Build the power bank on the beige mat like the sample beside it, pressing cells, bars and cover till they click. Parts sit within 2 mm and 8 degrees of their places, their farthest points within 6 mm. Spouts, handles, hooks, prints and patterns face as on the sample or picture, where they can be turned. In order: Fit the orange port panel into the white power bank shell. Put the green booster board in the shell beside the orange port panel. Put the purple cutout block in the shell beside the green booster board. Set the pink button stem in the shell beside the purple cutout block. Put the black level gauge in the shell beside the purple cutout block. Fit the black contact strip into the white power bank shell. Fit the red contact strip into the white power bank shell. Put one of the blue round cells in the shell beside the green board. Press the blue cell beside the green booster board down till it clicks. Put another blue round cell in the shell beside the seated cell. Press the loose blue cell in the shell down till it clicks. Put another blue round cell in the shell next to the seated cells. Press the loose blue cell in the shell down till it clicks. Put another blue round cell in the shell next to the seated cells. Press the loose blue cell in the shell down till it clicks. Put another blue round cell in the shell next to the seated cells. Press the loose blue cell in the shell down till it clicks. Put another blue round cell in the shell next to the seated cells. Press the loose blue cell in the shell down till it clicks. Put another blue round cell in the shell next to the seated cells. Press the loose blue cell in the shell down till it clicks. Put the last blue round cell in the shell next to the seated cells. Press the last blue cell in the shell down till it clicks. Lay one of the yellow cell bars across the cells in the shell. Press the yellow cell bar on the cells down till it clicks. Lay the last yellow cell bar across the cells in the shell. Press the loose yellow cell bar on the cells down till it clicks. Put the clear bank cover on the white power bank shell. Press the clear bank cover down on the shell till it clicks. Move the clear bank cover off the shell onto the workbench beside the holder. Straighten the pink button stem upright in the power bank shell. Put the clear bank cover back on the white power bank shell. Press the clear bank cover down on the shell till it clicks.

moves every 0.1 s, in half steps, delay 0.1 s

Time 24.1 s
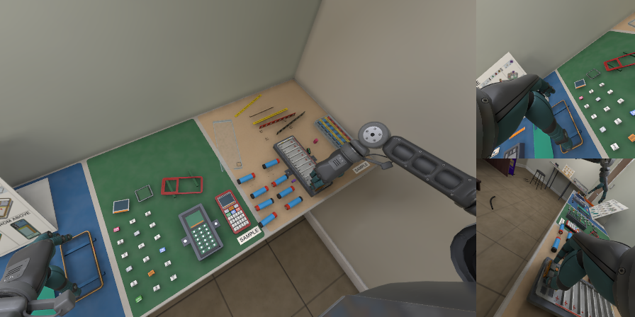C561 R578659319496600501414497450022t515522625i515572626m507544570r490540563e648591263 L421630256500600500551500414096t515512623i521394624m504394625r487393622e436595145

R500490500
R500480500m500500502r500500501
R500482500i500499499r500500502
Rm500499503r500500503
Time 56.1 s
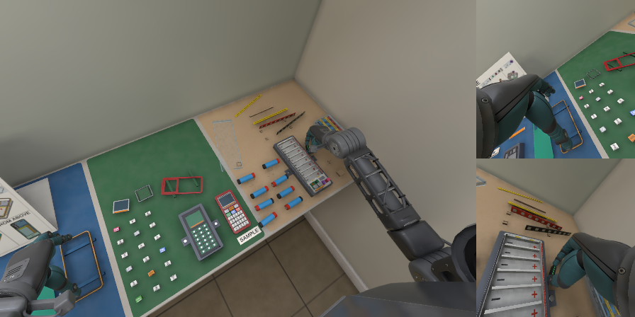C561 R578665360500600504496496600011t515528625i515564626m507544574r490540566e616617250 L421630256500600500551500414096t515512623i521394624m504394625r487393622e436594145

Rt500502500i500497500
Rt500504499i500495498m500499499r500500499
Ri501496498m500499497r500500498
Rt500507499i501494499r500500497
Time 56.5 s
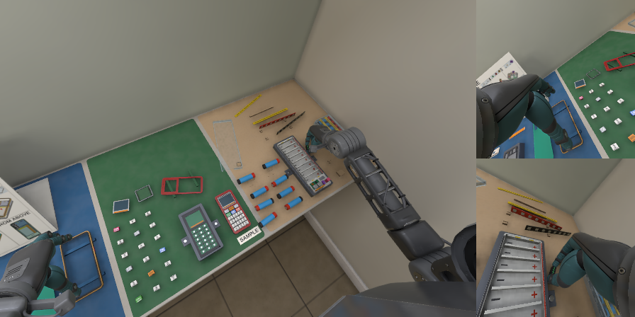C561 R578665360500600504496496600010t515528625i515561625m507543573r490540565e616617250 L421630256500600500551500414096t515512623i521394624m504394625r487393622e436594145

Rm500500497
hold
Rm500500498r500501498
R500500500
R500486500
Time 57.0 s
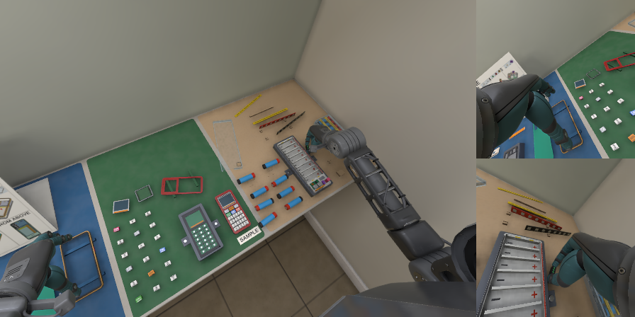C561 R578665360500600504496496600009t515528625i515561626m507543570r490541562e616617250 L421630256500600500551500414096t515512623i521394624m504394625r487393622e436594145

R498468499501504498500
R502448490501522498500
R503440474500544500500e465514479
R509454448500560500500e481504470
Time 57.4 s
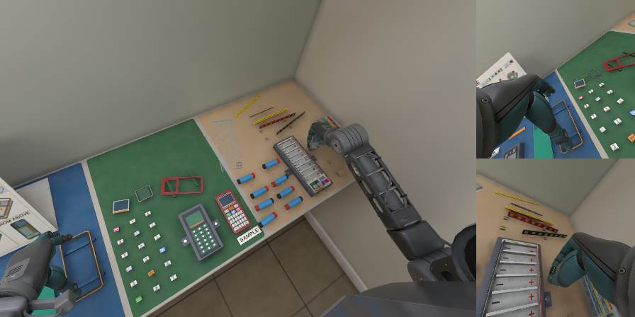C561 R578655357501600504512496599009t515529625i515562627m507543570r490541561e612618247 L421630256500600500551500414096t515512623i521394624m504394625r487393622e436595145

R515472426500568500500e503494465
R517486415500570500500e513488466
R516496412498570499500e518488475
R515500414498570499500e518488485
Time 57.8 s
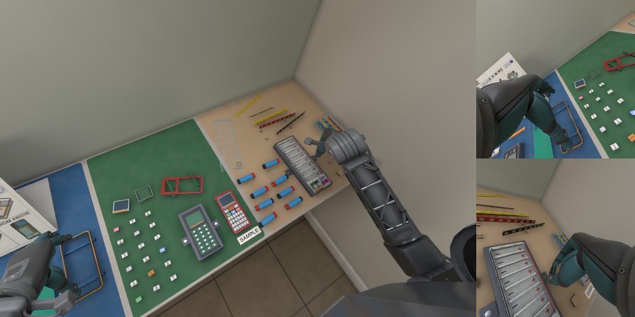C561 R581651343502600504554496584009t515529625i515562627m507543570r490541561e614616240 L421630256500600500551500414096t515512623i521394624m504394625r487393622e436595145

R515504420500566500500e506494485
R512514438500554500500e496500488
R507522458498542499500e494502498
R503518480498524499500e498502506
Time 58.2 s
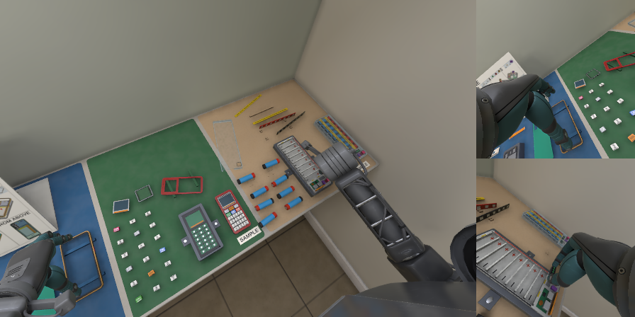C561 R584653327503600503586496551009t515529625i515562627m507543570r490541561e614616238 L421630256500600500551500414096t515512623i521394624m504394625r487393622e436595145

Re499500504
R500502500498500499500
hold
R500502500
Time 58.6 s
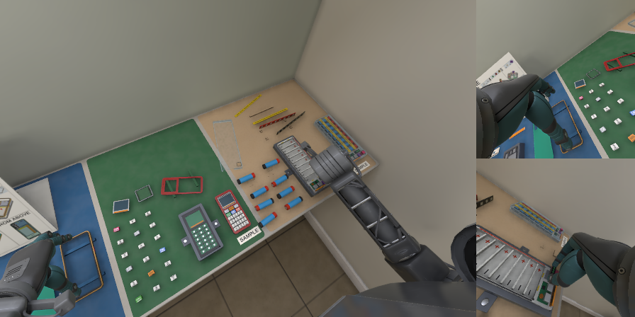C561 R584654326503600502588496547009t515529625i515562627m507543570r490541561e614616238 L421630256500600500551500414096t515512623i521394624m504394625r487393622e436594145

R502504501501500498500
R502508501503502499500
R500516500
R500524500
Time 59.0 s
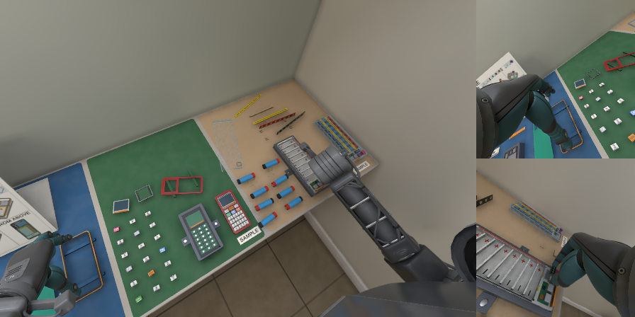C561 R584656326504600503588495547009t515529625i515562627m507543570r490541561e614616238 L421630256500600500551500414096t515512623i521394624m504394625r487393622e436594145

R500522500
R500514500t502506498i501494498
R500506500
hold
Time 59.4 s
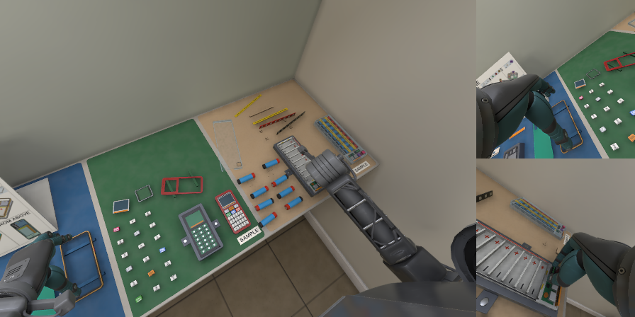C561 R584659326504600503588495547009t515528625i515561626m507543570r490541561e613616237 L421630256500600500551500414096t515512623i521394624m504394625r487393622e436594145

hold
hold
Rt500503499i500497499
R500500500t500500501i500499500
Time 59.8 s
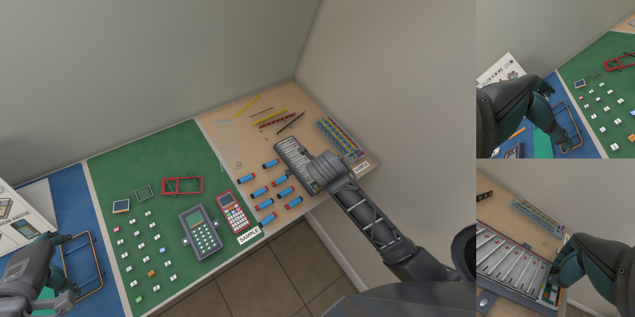C561 R584659326504600503588495547009t515528624i516561626m507543570r490541561e613616237 L421630256500600500551500414096t515512623i521394624m504394625r487393622e436594145

Rt500498500i500502500
R500498500t500496500i500504500
R501488498i499504500
R500478500i499505500m500500501
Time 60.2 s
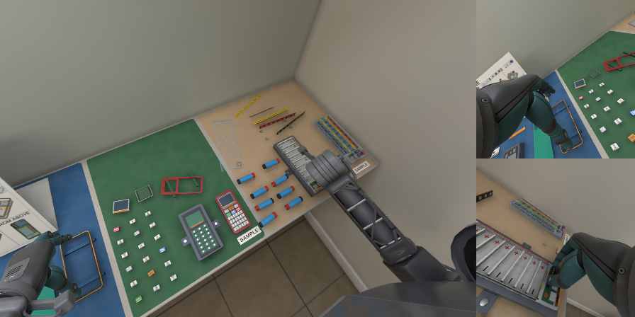C561 R585658326504600503588495547015t515524625i515565626m507543570r490541561e613616237 L421630256500600500551500414096t515512623i521394624m504394625r487393622e436594145

R500484500t500502500m500500502r500499502
R500494500i500501500r500499504
Rm499500502
Rm499500502
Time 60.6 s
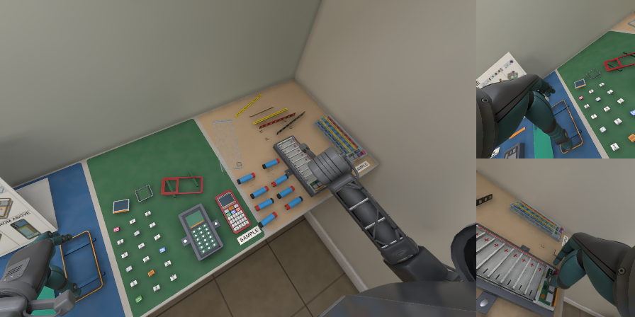C561 R584656326504600503588495547014t515526625i515567626m506543572r490540565e613616237 L421630256500600500551500414096t515512623i521394624m504394625r487393622e436594145

R500498500t500506499i500493499m500500503r500500501
R499490502r500500501
R498484506500496500500t500503500i500497499
R491490535501474498500t501503499i501495498m500500499r500500499e525498531
R481498568501450498500t500502500i500499500m499500500r500500501e542492554
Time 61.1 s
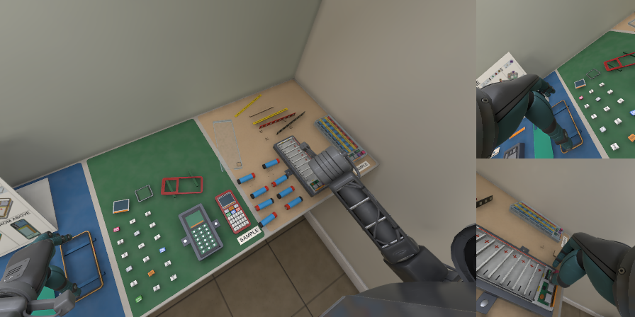C561 R584654329504600503585495553006t515531624i516561625m507543574r490540566e615616240 L421630256500600500551500414096t515512623i521394624m504394625r487393622e436595145

R477500590500436500500i500497500r500500499e550488566
R475500595500432500500t500505499i500495499m500500497r500501498e551482570
R472500596502430501500t500498500i500501500m500501500r500500501e552476573
R474500599502428501500t500499501r500500501e550468576
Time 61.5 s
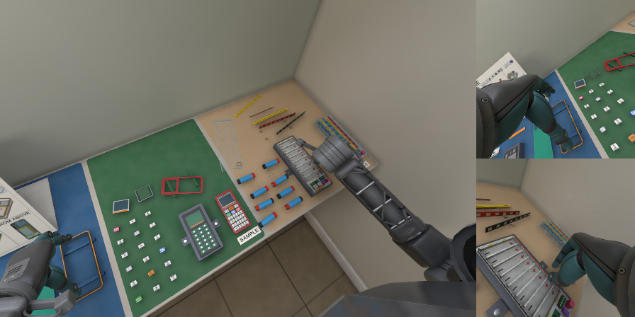C561 R579654346503600505555494583000t515535623i516557624m506543572r490541564e626612255 L421630256500600500551500414096t515512623i521394624m504394625r487393622e436595145

R474500599502428501500m500500502e549462580
R474500599501428503500
R474502597501428503500
R474500599501428503500
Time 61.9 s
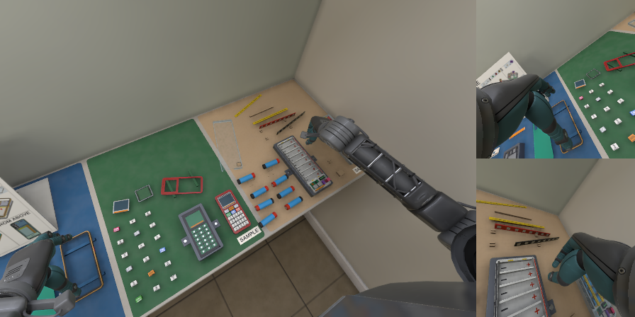C561 R574654367500600506505494600004t515533625i516560625m506544574r490540566e635603274 L421630256500600500551500414096t515512623i521394624m504394625r487393622e436594145

R474500597503430503500
R478502594503434503500
R486514572501444503500
R493522548501458503500
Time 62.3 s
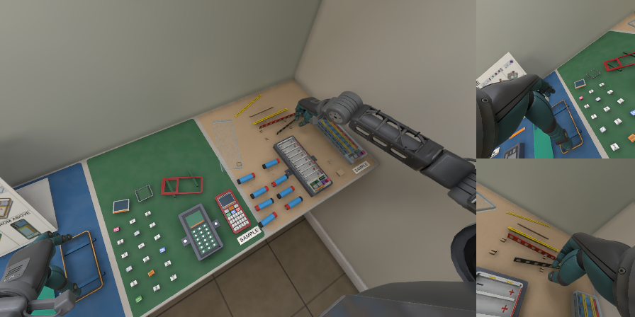C561 R568655387497600507457493590004t515533625i516560625m506544574r490540566e637591294 L421630256500600500551500414096t515512623i521394624m504394625r487393622e436594145

R496520522501478503500
hold
R500502500
hold
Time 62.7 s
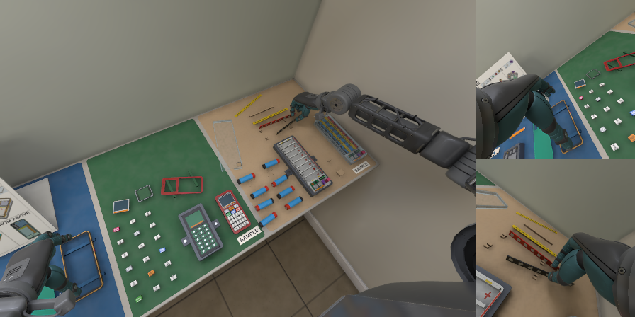C561 R567658391495600506444492583004t515533625i516560625m506544574r490540566e636590298 L421630256500600500551500414096t515512623i521394624m504394625r487393622e436594145

R500502500
R500512500502498501500
R500524500
R500526500502500501500
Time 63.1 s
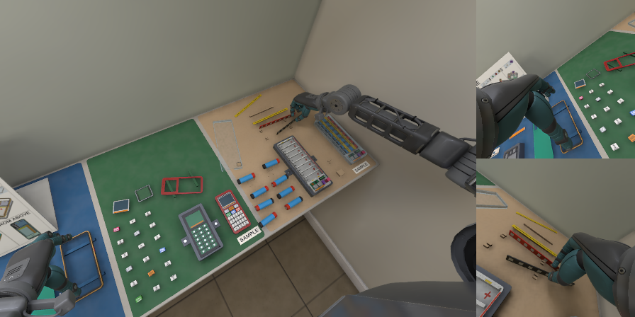C561 R568660392495600507444491582004t515533625i516560625m506544574r490540566e635591297 L421630256500600500551500414096t515512623i521394624m504394625r487393622e436594145

R500520500
R500512500
R500504500
hold
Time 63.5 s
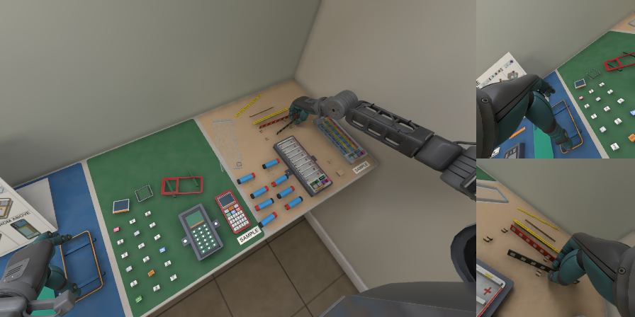C561 R567663392494600508444490582004t515533625i516560625m506544574r490540566e634592297 L421630256500600500551500414096t515512623i521394624m504394625r487393622e436594145

hold
Rt500507500i500497501
hold
Rt500507499i501496500
Rt500506500i501494500
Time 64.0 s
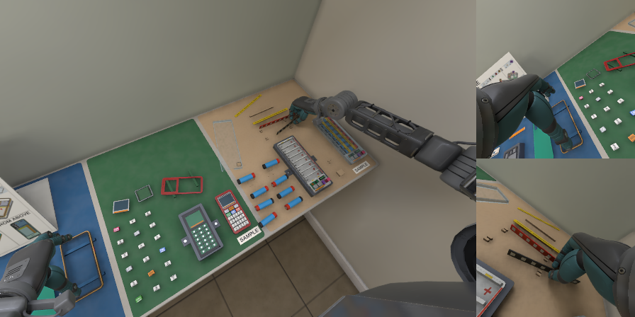C561 R567663392494600508444490582000t515539625i516557626m506543574r490540566e634592297 L421630256500600500551500414096t515512623i521394624m504394625r487393622e436594145

Rt500504500i501494500
Rt500502500i501494499
Rt500504498i500495498m500500499
Rt501510496i501492496m500500497r500500497
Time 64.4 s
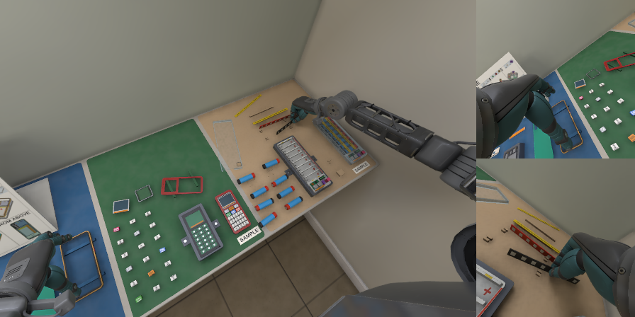C561 R568663392494600508444490582000t515540625i517554626m506543574r490540566e634592297 L421630256500600500551500414096t515512623i521394624m504394625r487393622e436594145

hold
R500496500t501510497i502491497m500500497r500500497
R500486500m500500497r500500497
R500468494499486502500m500500497
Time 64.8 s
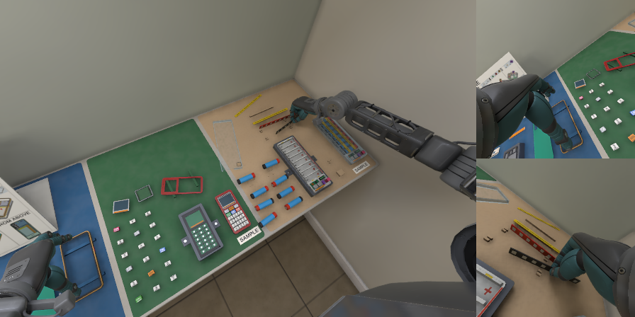C561 R568663392494600508444491582000t515542624i517554626m506544571r490540563e635592297 L421630256500600500551500414096t515512623i521394624m504394625r487393622e436594145

R498444482497464503500m500500497r500500497
R495438462494446504500e535436520
R487452438492436505500m500500497r500501497e528456506
R481474414490430505500e517480496
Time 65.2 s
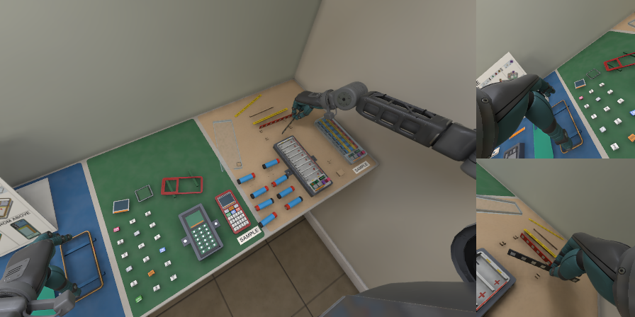C561 R566651383490600501419491558000t515542624i517554626m506544567r490541559e641580300 L421630256500600500551500414096t515512623i521394624m504394625r487393622e436595145

R480488405490428505500m500500497r500501498
R480494405490430505500
R478500404489430502500m500501498r500501498
R478500404487430500500
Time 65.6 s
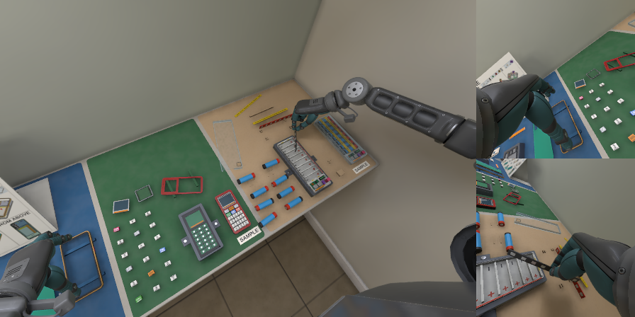C561 R562650363491599489401492511000t515542624i517554626m506544564r490542557e642581299 L421630256500600500551500414096t515512623i521394624m504394625r487393622e436595145

R477500406488430498500
R481506418490438498500
R486518441492450499500
R492520465494466498500
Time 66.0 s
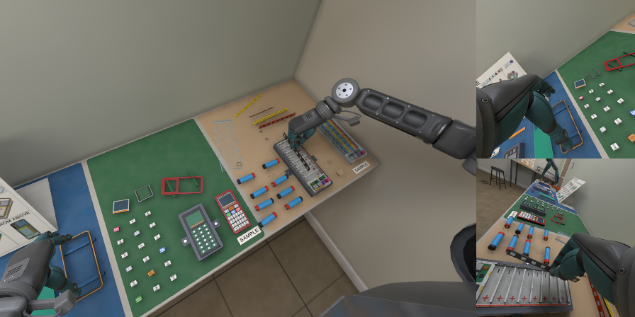C561 R558651346499598481406493468000t515542624i517554626m506545563r490542556e637585301 L421630256500600500551500414096t515512623i521394624m504394625r487393622e436595145

R495510485
hold
hold
R503502503499502502500
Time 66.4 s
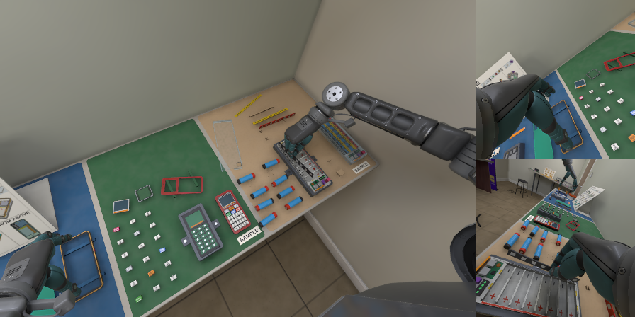C561 R558653344501598480408493462000t515542624i517554626m506545563r490542556e636586302 L421630256500600500551500414096t515512623i521394624m504394625r487393622e436595145

R505502504497506503500
hold
hold
hold
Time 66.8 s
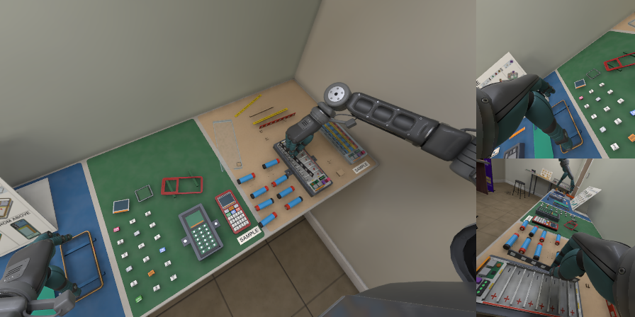C561 R558653344499598478407491464000t515542624i517554626m506545563r490542556e636586301 L421630256500600500551500414096t515512623i521394624m504394625r487393622e436595145

hold
Rt502509497r500501500
R500502500
hold
R500504500502500501500
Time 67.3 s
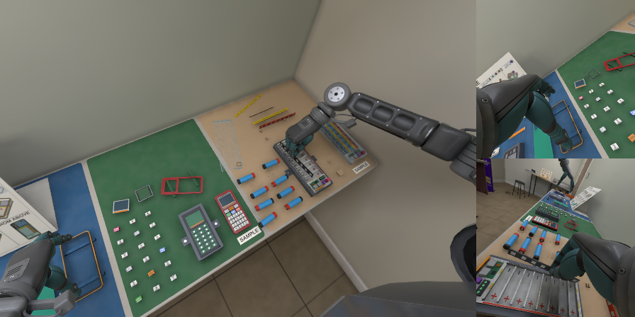C561 R558653344499598478407491464000t516542625i517554626m506545563r490543556e636586301 L421630256500600500551500414096t515512623i521394624m504394625r487393622e436595145

R500508500
R498508499
R494504498
R497506497505500504500
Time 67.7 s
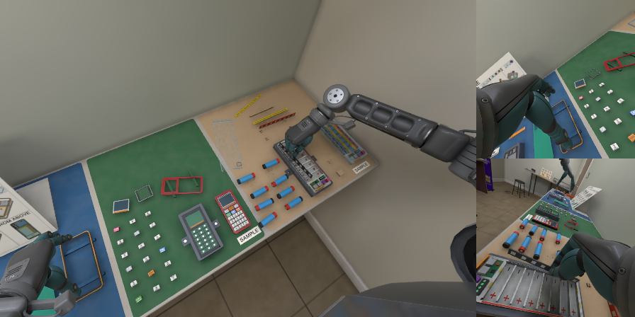C561 R558655344499598479407491464000t516542625i517554626m506545563r490543556e636587301 L421630256500600500551500414096t515512623i521394624m504394625r487393622e436595145

R502514494515500510500
R505518493521500512500
R504516495517500511500
R503514499512500507500
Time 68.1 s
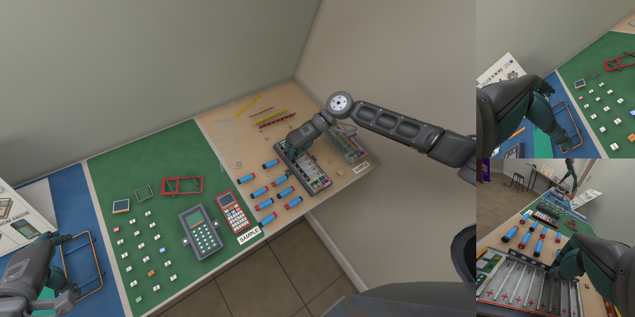C561 R558658344492599491408489463000t516542625i517554626m506545563r490543556e640586297 L421630256500600500551500414096t515512623i521394624m504394625r487393622e436595145

R503512499509500505500
R503508499505500504500
R501504498
R500502500
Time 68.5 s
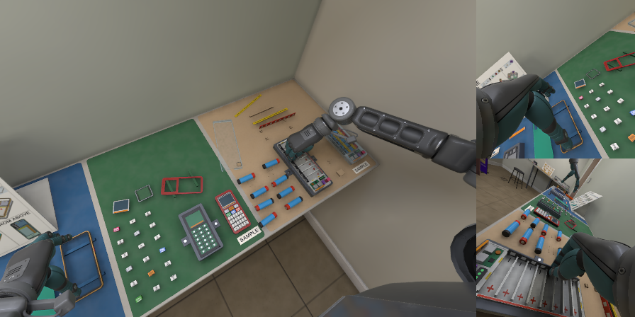C561 R558660344489599495408488463000t516542625i517554626m506545563r490543556e641586295 L421630256500600500551500414096t515512623i521394624m504394625r487393622e436595145

hold
hold
Rt501505498i500496498
Rt500499500i500499500
R500500500t500498500i500502500
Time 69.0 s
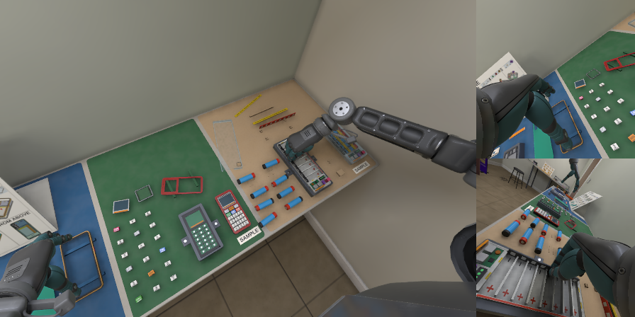C561 R558660344489599495408488463000t516541625i517555626m506545563r490543556e641586295 L421630256500600500551500414096t515512623i521394624m504394625r487393622e436595145

Rt500496500i500504500
Rt500493500i499507500m500500502r500499502
Rt500493500i499507500m500499505r500499505
Rt500496500i499503500m500499504r500499505
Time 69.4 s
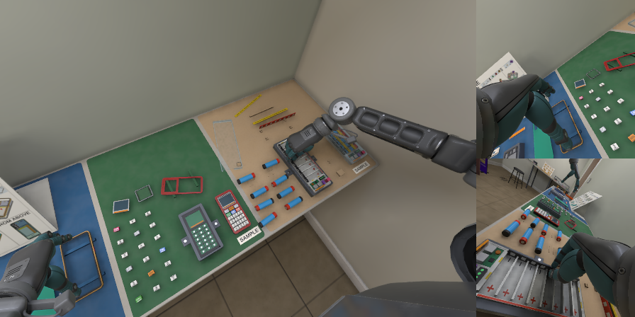C561 R558660344489599495408488463003t515535625i516561626m506544565r490542558e641586295 L421630256500600500551500414096t515512623i521394624m504394625r487393622e436595145

Rm500499507r500499505
Rr500499505
Ri500499500m500500505r500499504
R500492500r500499503e504490506
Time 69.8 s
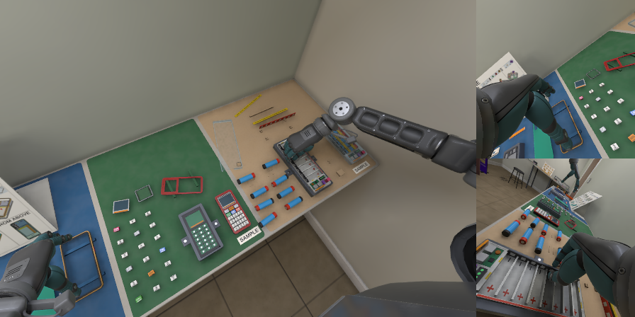C561 R558660344489599495408488463004t515533625i516561626m506543572r490541564e641586295 L421630256500600500551500414096t515512623i521394624m504394625r487393622e436595145

R500482500m500500502r500499502
R500480500
hold
hold
